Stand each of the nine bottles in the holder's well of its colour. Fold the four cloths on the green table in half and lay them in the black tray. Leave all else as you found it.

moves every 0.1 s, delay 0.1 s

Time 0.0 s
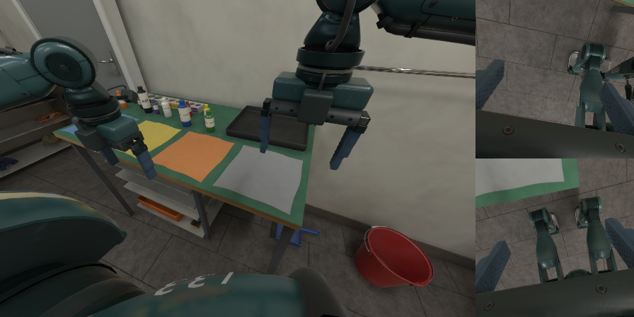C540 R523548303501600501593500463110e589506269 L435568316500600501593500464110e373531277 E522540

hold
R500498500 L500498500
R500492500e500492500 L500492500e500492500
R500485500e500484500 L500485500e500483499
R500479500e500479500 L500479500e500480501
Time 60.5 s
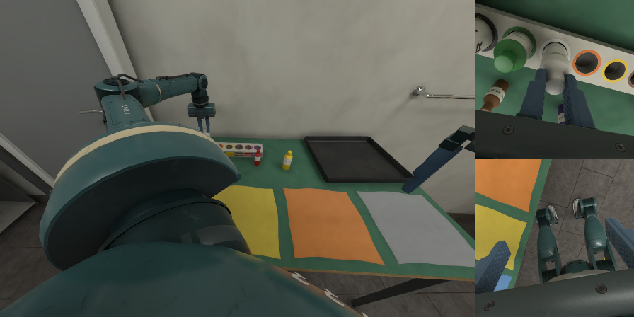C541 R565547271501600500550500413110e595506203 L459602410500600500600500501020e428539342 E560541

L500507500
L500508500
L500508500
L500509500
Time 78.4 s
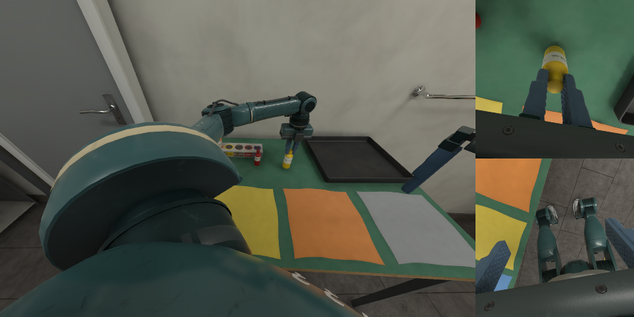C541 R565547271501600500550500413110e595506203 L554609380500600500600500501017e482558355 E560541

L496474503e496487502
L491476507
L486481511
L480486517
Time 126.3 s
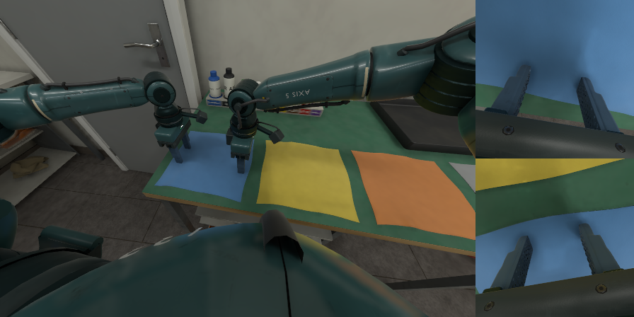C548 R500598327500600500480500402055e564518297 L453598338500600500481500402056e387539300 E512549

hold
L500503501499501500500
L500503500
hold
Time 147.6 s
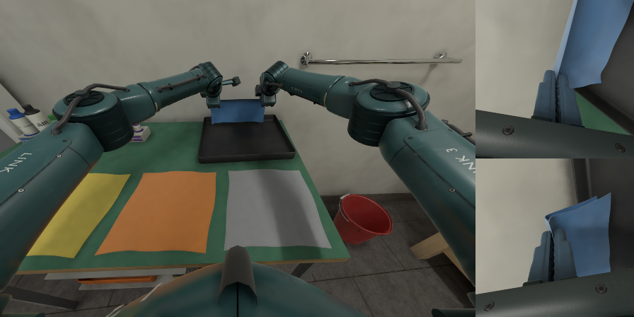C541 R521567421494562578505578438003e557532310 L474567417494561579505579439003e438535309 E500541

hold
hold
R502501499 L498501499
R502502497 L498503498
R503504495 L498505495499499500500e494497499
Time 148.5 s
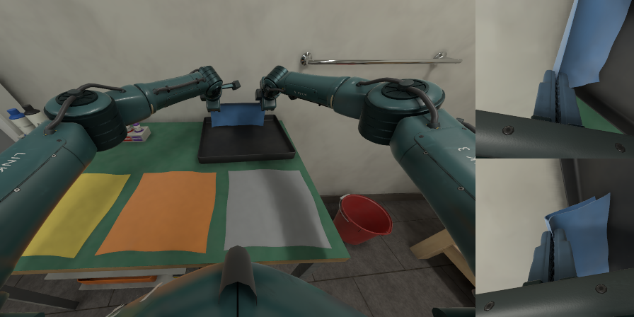C541 R521571417494563577505577437003e561531309 L474571414494564577505577437003e435535309 E500541

R504512488497501500500 L497513489496499500500
R504513488496501500500 L497514488495499500500
R504513488496501500500 L498514488496499500500
R504514488496501499500 L498514488496499500500
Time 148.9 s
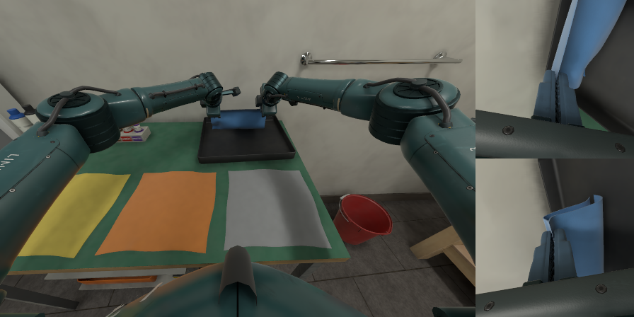C541 R522576413494567574505574433003e565531309 L474576409494567574505574433003e431536309 E500541

R504514488496501499500 L498514487496499500500
R504513488495500500500 L498514487496500500500
R504513488495501500500 L498513488495500500500
R504513488496501499500 L498513488495499499500
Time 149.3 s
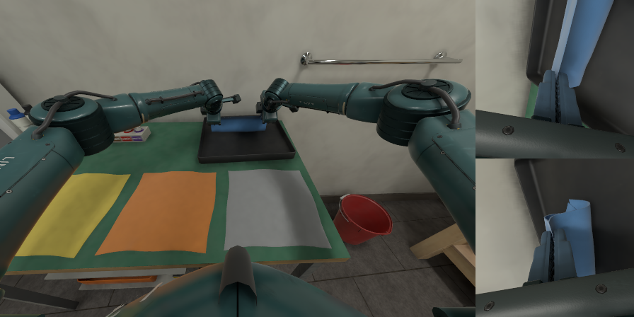C541 R522582407493571570506570429002e568531308 L475582404495571570505570429003e428537309 E500541

R503513488496501499500 L498513488496499500500
R503512489496501500500e504498499 L498513488496499500500
R504512489496501500500 L498512488495499500500
R504511488495501499500 L498512488495499500500
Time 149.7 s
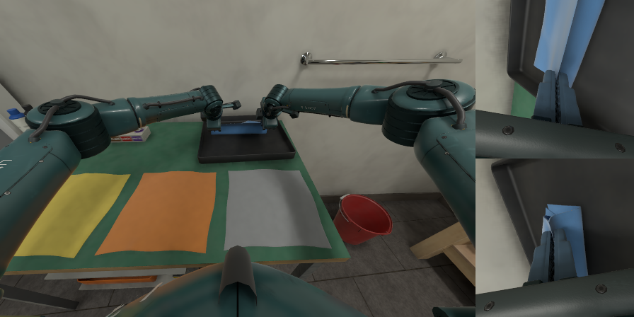C541 R522587403494575566506566425002e570531308 L475587399495575566506566425003e426539308 E500541

R504511488495501499500 L498511489496499500500
R503512488496501499500 L498512489496499500500
R503512489496501500500 L498512488495499500500
R503510490496500500500 L498510489496499500500
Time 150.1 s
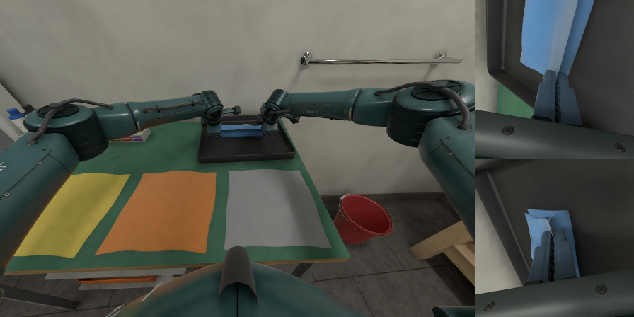C541 R523592398495579562506562422002e572531308 L475592394495579561506561421003e424540308 E500541

R504508491496500499500 L498509491497499500500
R503506493497501499500 L498507493497499500500e499499500
R503505496 L498505496e500497500
L498501498
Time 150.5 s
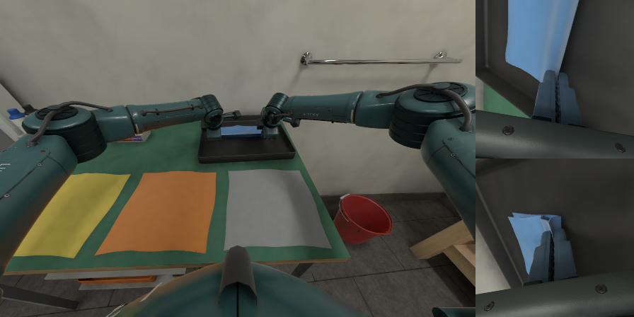C541 R523595394495581558507558419002e574531307 L475595391496581558507558419003e423541308 E500541

R503501499
hold
hold
R503500497 L497501497
R503500495 L498501495
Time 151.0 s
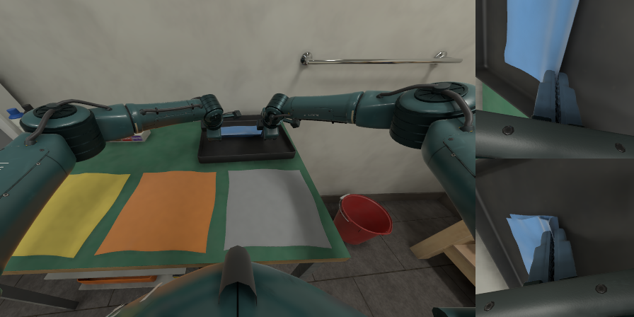C541 R523595394495581558507558419002e574531307 L475595390496582558507558419003e423540308 E500541

R503500495 L498500494
R503500495499501500512 L498500495499500501512
R503499496 L497500496
R501499497500500500520 L499500497499499500518
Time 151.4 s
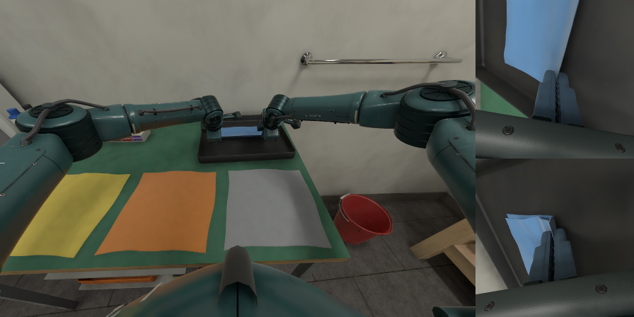C541 R524595392495581558506558419004e575531307 L475595388495582558506558419007e421540307 E500541

R499499497500500500500 L500499497
R500499496499500500504 L501499496500500500503
R500497493 L500497494
R500496492500500500500 L500496492
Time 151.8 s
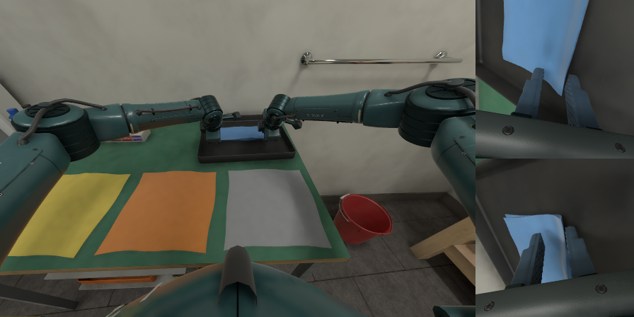C541 R524595390495582557506557418026e577529306 L475595387495582557507557418026e420539307 E500541

R501497495 L501497494
hold
L500500500
hold
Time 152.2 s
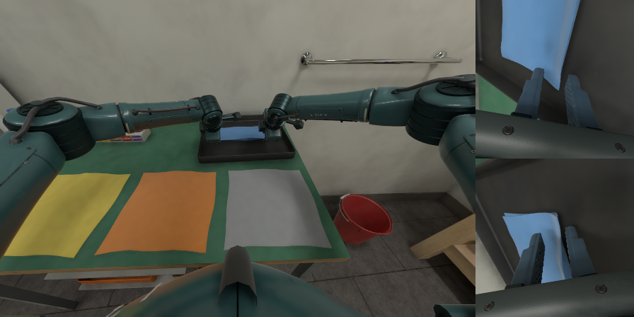C541 R524594389495582558506558419026e578529306 L475594385495582557507557418026e419539307 E500541

R499500499
R499498498 L500498499
R500496497499500500500 L500496497499500500500
R500492494498500500500 L501492493498500499500
R500488490497500500500 L502489490497500499500
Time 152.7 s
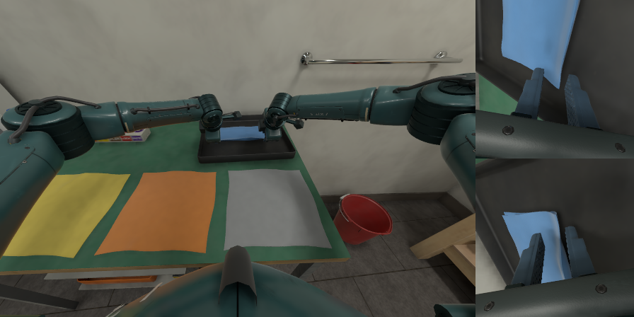C541 R524593388496582557506557418026e578528305 L475593384495582557507557418026e419538307 E500541

R500485487496500500500 L502485487496500500500
R500483485495500500503 L502482485496501500503
R502483481494500499500 L503483481495501499500
R503484478494500499507 L505484478493500499504
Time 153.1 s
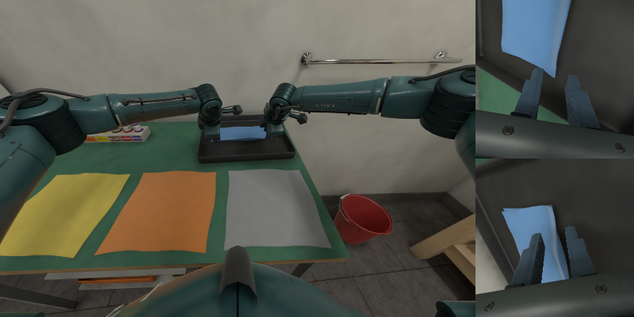C541 R524586381496586551507552415029e582523303 L476586378496586552507552415029e416534305 E500541

R505485474492501500500e510484491 L508484475492500500500
R508486470490501500505e512485490 L510486471491500500505
R510487467490500499500 L510488468490500499500
R511490465490501499504 L511491466489501499504
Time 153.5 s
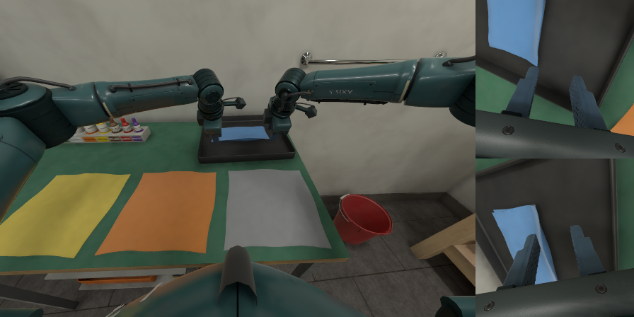C541 R527580371497591542506542410038e585518300 L479580367497591542507543410038e416531305 E500541

R511495463489501500500 L512494465490501499500e501493499
R511500462489501500503 L513499465490501500503e503495500
R512505461490501499500 L513505465490501500500e504499501
R513509461490501499503 L512509464490501499503
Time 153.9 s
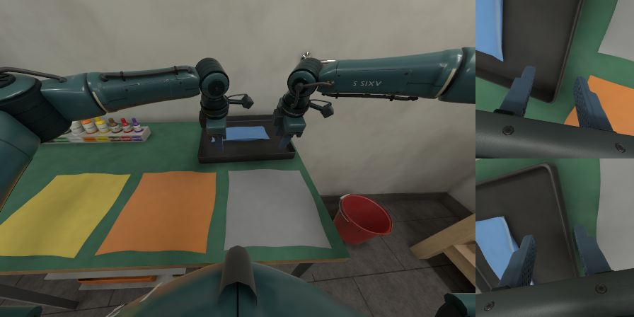C541 R532578355498596528506528404045e593515295 L484578352498596528506528404045e416528305 E500541

R513511461490501500500 L512510464490501499500
R512511460490501500504 L513511464490501500503
R512511460491501500500 L513512464491501500500
R513512461491501499500e515502488 L512512465491501500500
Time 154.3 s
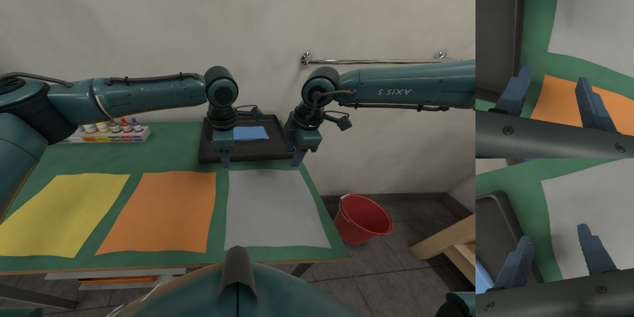C541 R538582338499599514505514401052e601516290 L490582336499599514505514401051e418530305 E500541

R511512466492501499500e513502489 L511512469492501499500
R509513471493501500500e511505491 L510512473493501499503
R507515477495501500500 L508514479495500500500
R505516483497500500503 L506515484497500500500
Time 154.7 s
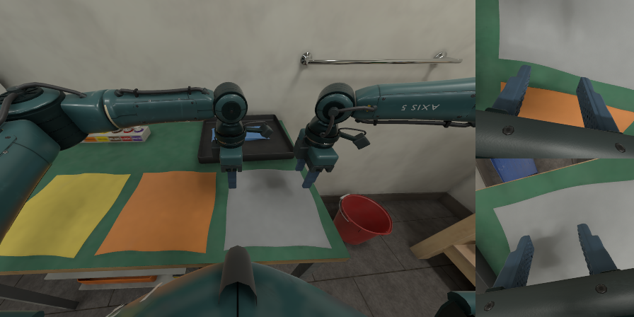C541 R543587323500600503503503400052e607518285 L494587323500600502503502400054e420533307 E500541

R504517488498500500500 L504517489e502504501
R503517492 L502518492e502506501
R502515494 L502515494e502507501
R501513495 L501513495
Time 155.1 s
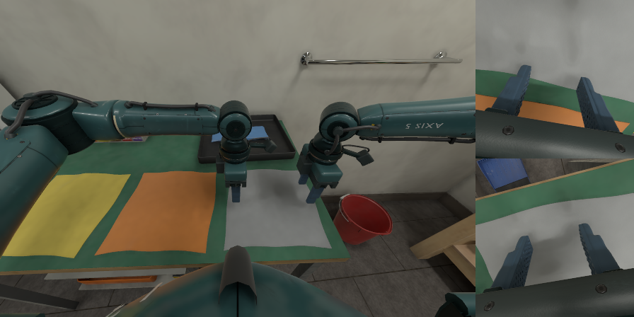C541 R545595317500600500503500400055e610521284 L496595317500600500503500400054e421537307 E500541

R501509496 L501509496
R501505497 L500505498
L500502499
R500501500
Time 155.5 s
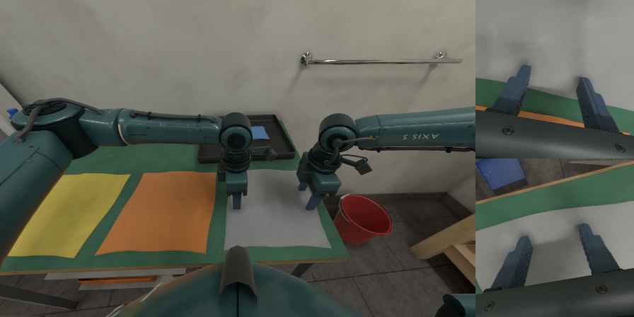C541 R545599315500600500503500400055e610523284 L497599315500600500503500400054e422539307 E500541

hold
hold
R500502501 L500503499
R500505502 L500506498
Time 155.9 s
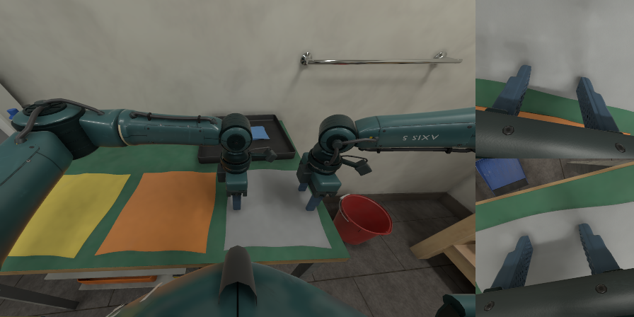C541 R545599315500600500503500400055e610523284 L497599315500600500503500400054e422539307 E500541

R500506501 L500506499
R500505500 L500505500
R500504499500500500497 L500504500
hold
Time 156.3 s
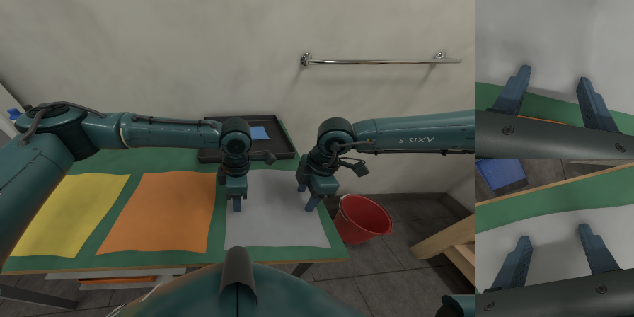C541 R545601316500600500503500400055e610524284 L497601315500600500503500400054e422540308 E500541

L500504500
R500504500
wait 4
R500504499499500500492 L500504500499500500492
hold
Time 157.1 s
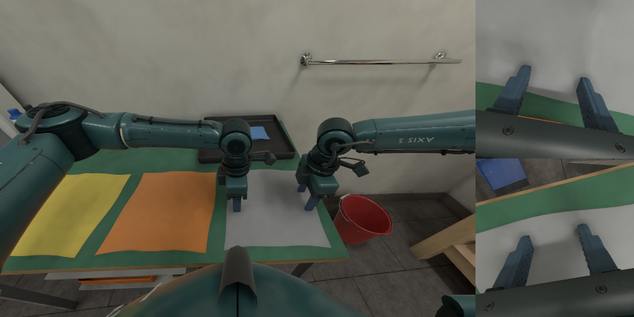C541 R545601316500600500503500400052e610524285 L497601315500600501503501400054e422540308 E500541

R500504499499500500492 L500504500499500500492
L500504499499500500492
R501504499499500500492
L500504498499500500492
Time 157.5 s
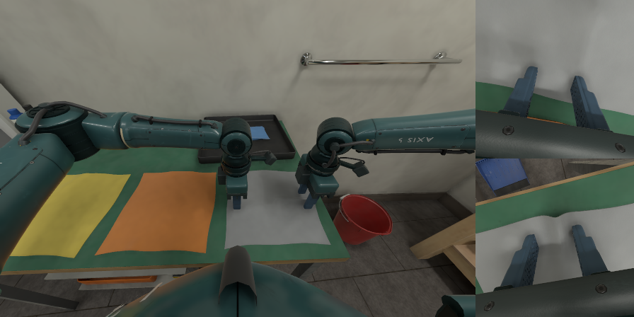C541 R545601316500600500503500400036e610524285 L497601316500600501504501400041e422540308 E500541

R500504499499500500492
L500504499499500500492
R501504499500500500492
L500504499499500500492
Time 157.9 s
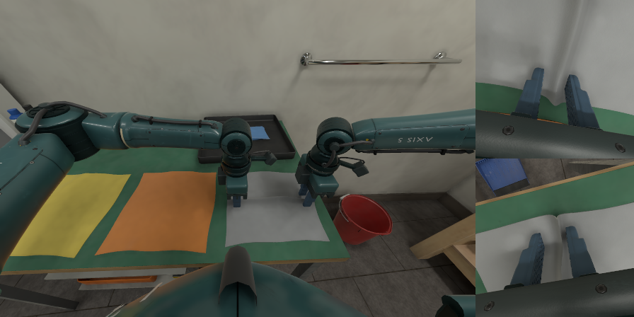C541 R545601316500600500503500400023e610524285 L497601315500600501504501400027e422540308 E500541

R501504499499500500492
L500504499499501500492
R500504500500500500494
L500504499499500500495
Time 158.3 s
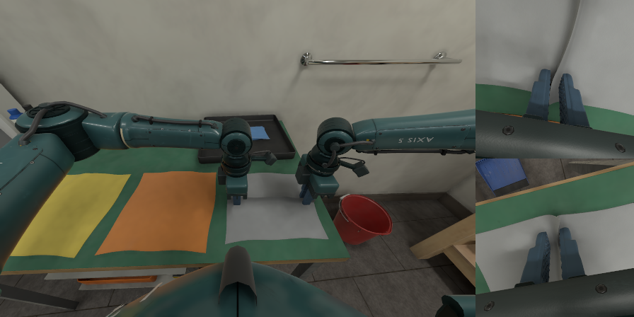C541 R545601316500600500503500400010e610524285 L497601315500600501503501400013e422540308 E500541

R501504501500500500497
L500504500499500500497
R501504502500500500497
hold
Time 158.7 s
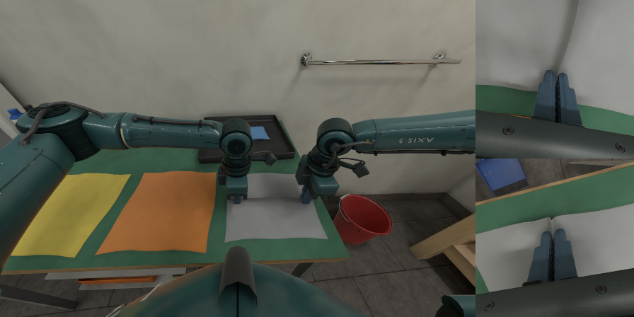C541 R545601315500600500503500400002e610524285 L497601315500600500503500400003e422540308 E500541

hold
L500504501500500500497
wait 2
R501503502 L500503501
R501502502 L500501501
R500499502 L500498501
R500495502500501500500 L500494501499501500500
R500489501 L500489500
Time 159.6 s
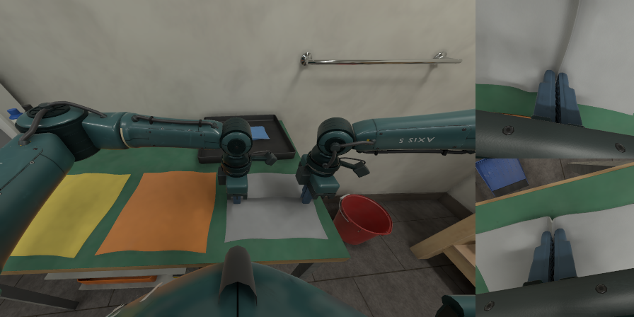C541 R545601315500600500503500400002e610524284 L497601315500600500503500400003e422540308 E500541

R500484500500501501500 L500484500500501500500
R500481500 L500480500
R500478500 L500478500
R500475500e500486494 L500475500
